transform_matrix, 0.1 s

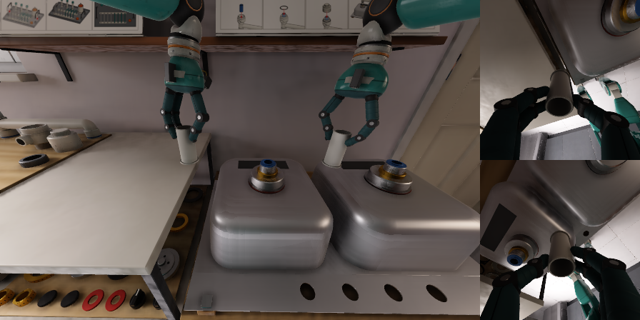R 553 -236 129, -14 14 -98, -72 -70 1, 28, tips 0 -23 145, 12 23 146, -12 23 146. L 547 125 140, -18 11 -98, -50 -86 0, 30, tips 0 24 145, 12 -23 147, -12 -22 146. Base. Head 0 30. Camera 198 0 269, 87 0 -50, 0 -100 0
right matrix: 0.683 -0.716 -0.144 0.553 -0.703 -0.698 0.140 -0.236 -0.201 0.006 -0.980 0.129; gripper: 0.028; thumb: 0.000 -0.023 0.145; index: 0.012 0.023 0.146; middle: -0.012 0.023 0.146
left matrix: 0.845 -0.504 -0.179 0.547 -0.493 -0.864 0.106 0.125 -0.208 -0.001 -0.978 0.140; gripper: 0.030; thumb: 0.000 0.024 0.145; index: 0.012 -0.023 0.147; middle: -0.012 -0.022 0.146
base: 0.000 0.000 0.000
head: 0.000 0.522

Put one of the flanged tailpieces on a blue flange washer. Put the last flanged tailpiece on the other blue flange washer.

right matrix: 0.683 -0.716 -0.145 0.552 -0.703 -0.698 0.140 -0.236 -0.201 0.006 -0.980 0.129; gripper: 0.014; thumb: 0.000 -0.008 0.140; index: 0.012 0.010 0.143; middle: -0.012 0.010 0.142
left matrix: 0.845 -0.504 -0.180 0.547 -0.493 -0.864 0.105 0.126 -0.208 0.000 -0.978 0.140; gripper: 0.015; thumb: 0.000 0.011 0.141; index: 0.012 -0.010 0.143; middle: -0.012 -0.013 0.143
base: 0.003 -0.029 0.000
